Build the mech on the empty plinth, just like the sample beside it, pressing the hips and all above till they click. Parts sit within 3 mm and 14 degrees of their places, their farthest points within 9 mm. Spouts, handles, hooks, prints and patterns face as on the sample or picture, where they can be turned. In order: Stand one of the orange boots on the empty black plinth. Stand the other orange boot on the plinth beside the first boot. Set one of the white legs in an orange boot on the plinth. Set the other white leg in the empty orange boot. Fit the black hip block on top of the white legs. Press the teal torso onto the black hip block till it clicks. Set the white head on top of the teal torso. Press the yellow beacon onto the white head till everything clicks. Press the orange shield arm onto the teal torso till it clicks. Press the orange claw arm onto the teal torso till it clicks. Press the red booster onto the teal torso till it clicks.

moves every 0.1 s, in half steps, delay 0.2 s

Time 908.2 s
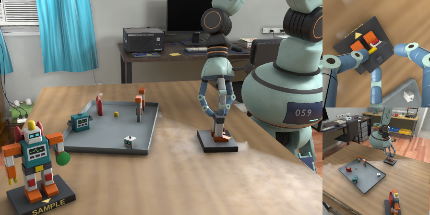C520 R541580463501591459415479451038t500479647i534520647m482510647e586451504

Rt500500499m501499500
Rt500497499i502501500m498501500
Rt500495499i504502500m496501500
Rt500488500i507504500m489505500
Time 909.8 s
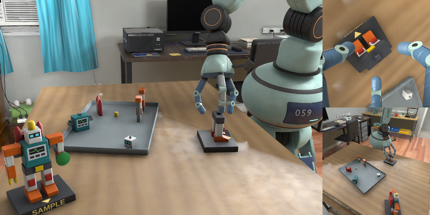C520 R540576463501591459415479451073t500455647i538522647m461523647e588449505

R407478520506500506500
R398490519507498508500
R398500519507498508500
R400504520509500509500
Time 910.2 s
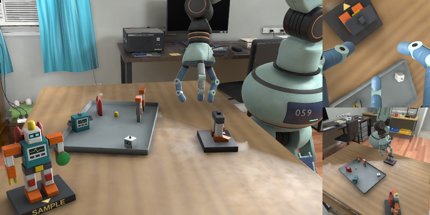C520 R521571467498593463417478449073t500455647i538522647m461523647e582451508

R399506522510500510500
R402508521509498512500
R400510520509498512500
R401510519509500512500
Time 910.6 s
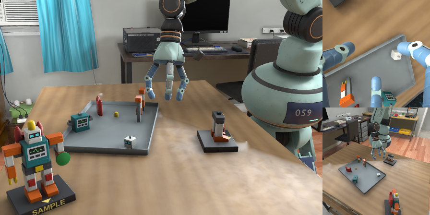C520 R499572472492595469419476447073t500455647i538522647m461523647e570459508

R401508519509500512500
R400508520509500509500
R400510520509498509500
R400512520508498511500
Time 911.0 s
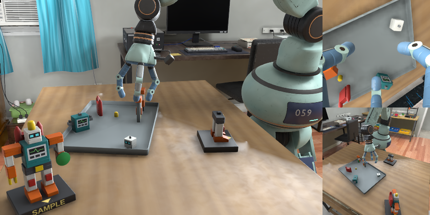C520 R477574477485596476421474444073t500455647i538522647m461523647e559470509

R398514519508500511500
R403518520507500508500
R410526519505500507500
R425528516503500506500
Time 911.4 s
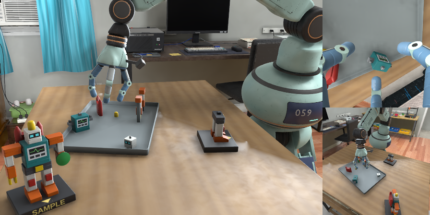C520 R455577482480596482423473442073t500455647i538522647m461523647e547487511

R450528507
R476522503503500504500
R490512501
hold
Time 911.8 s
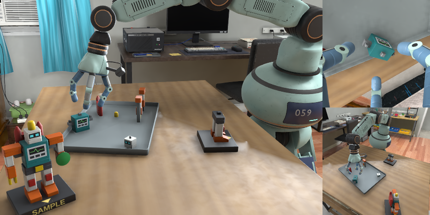C520 R444582484478596484424473441073t500455647i538522647m461523647e540503513

hold
R501516498500498500500t500504500i497498500m503498500
R500532496t500505500i496497500m504497500
R499538497497498501500t500506500i495497500m505497500
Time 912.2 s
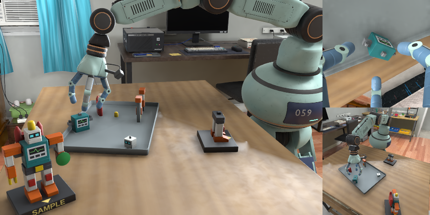C520 R443584484477596485424472441072t500456647i538522647m462522647e540504513

R501532498t500506500i495497500m505497500
R502524501500500500500t500506500i495498500m505497500
R500518500t500506500i495497500m505497500
Rt500506500i495497500m505497500
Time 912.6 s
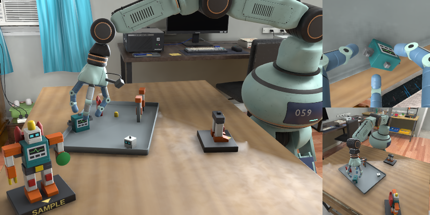C520 R443591484477596483425472440059t500463647i533519647m467519647e539508513

R500502500t500506500i495497500m505497500
Rt500506500i495497500m505497500
Rt500506500i495497500m505497500
Rt500506500i495497500m505497500
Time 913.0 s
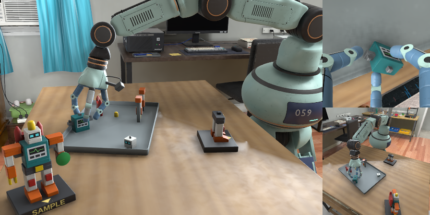C520 R443592484477596484425472440045t500471647i527515647m473516647e539509513

Rt500506500i495497500m505497500
Rt500506500i495497500m505497500
Rt500506500i495497500m505497500
Rt500503499i497498499m504498499
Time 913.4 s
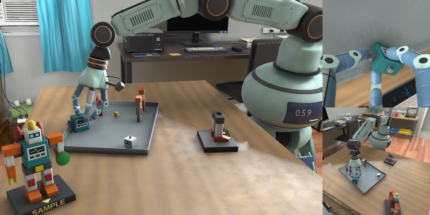C520 R443592484477596484425472440034t500477647i522513647m478513647e539509513

Rt500507497i491495496m509494496
Rt500511494i486492492m515491492
Rt500513494i484491492m516490491
R501494498m516491492
R505480498
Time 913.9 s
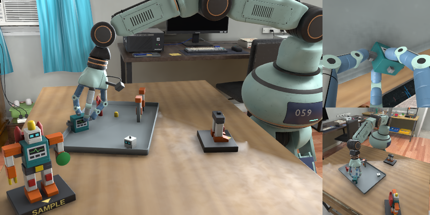C520 R443592484477596484425472440030t500479647i520511646m479512647e539509513

R518466496500498500500t500511495
R547460494501492498500
R572458489503484499500
R590460486503478499500
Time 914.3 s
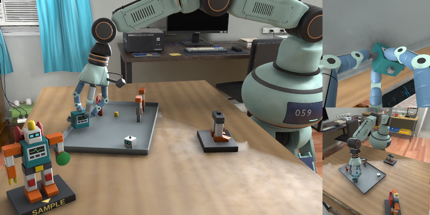C520 R446587483477596483426472439029t500479646i520511646m479512646e543498512

R598464483502474496500
R598470483502470496500
R598474483502468496500
R597476485502468496500
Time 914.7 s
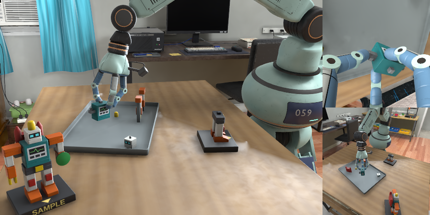C520 R466579480481596481437473427029t500479646i520511646m479512646e555476509

R595478484502466496500
R595478484502464496500
R595478484501464498500
R594478483499466497500
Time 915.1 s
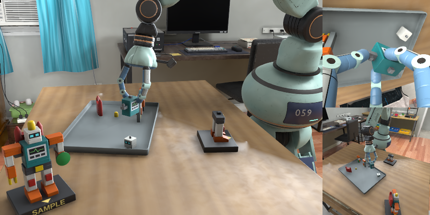C520 R487574476487597479457475413029t500479646i520511646m479512646e567463508

R595476484499466497500
R597476485499466497500
R598478483499468497500i484493493m516493493
R599482481496470498500
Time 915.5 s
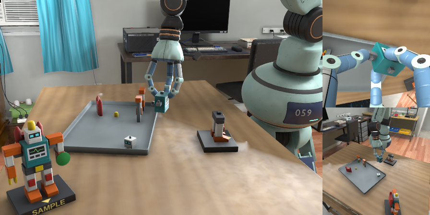C520 R508569473493597476481475405029t500479646i520511646m479512646e579453508

R596486482496474498500
R593492485498478499500
R578500486498482499500
R553510490
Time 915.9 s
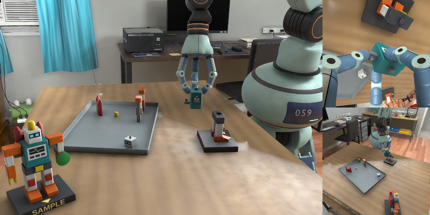C520 R530565469499596473501473404029t500479646i520511646m480512647e592445508

R528516495499496497500
R511512497
R503504499
R500500500500500500500
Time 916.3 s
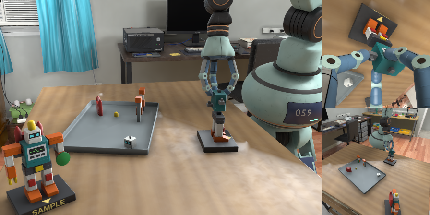C520 R540568467501596473507473404029t500479646i520511646m480512647e595444508

hold
hold
R499502502503500499500
R501506503504502500500
R501508503
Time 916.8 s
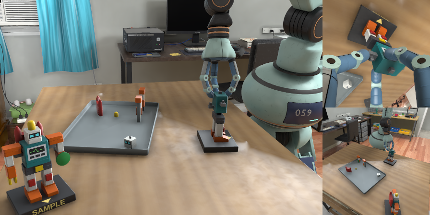C520 R541568467501596473507473404029t500479646i520511646m480512647e595445507

R500510500
R500512500i483494492m516492492
R500512500
R500510500
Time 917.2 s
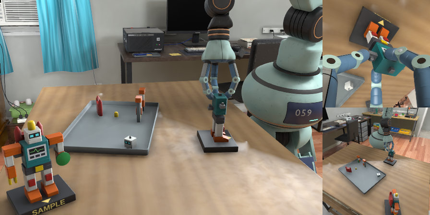C520 R541570467501597475507475404029t500479646i520511646m480512647e594445507

R500512500
R500514500
R498500499
Ri484493493
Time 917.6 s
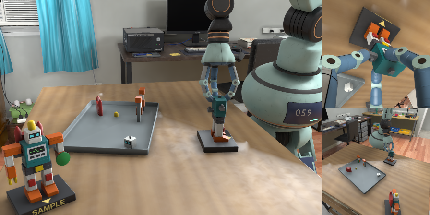C520 R541571467501597474507474404029t500480646i520512646m479512646e593446506

hold
hold
hold
hold
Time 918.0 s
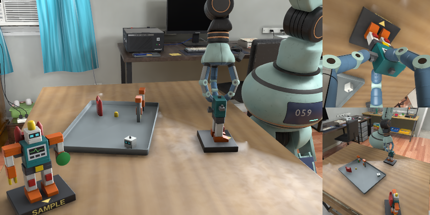C520 R540571467501597475507475404030t500480646i520512646m479513646e593446506

Rt500508497i486494495m514493494
Rt500503499i494497498m506497498
Rt500499500i501500500m499500500
R500502500t500497500i502501500m498501500
Rt500496500i503503500m496502500
Rt500489500i507505500m492504500
Ri508505500m493504500
Rt500493500i505502500m497502500
